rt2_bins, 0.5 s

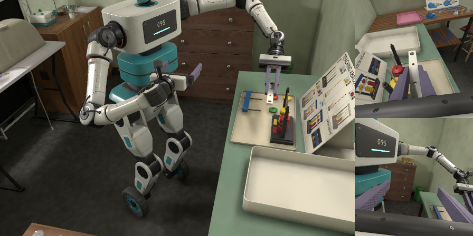R 345 -99 1110, -34 94 -7, 94 35 3, 128. L 611 143 966, 34 -77 -55, -91 -41 0, 23. Base. Camera 1070 -919 1645, -56 59 -58, 75 65 -6

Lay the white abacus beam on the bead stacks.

0 128 128 128 128 128 128 0 153 103 152 128 128 128 226 128 128 128
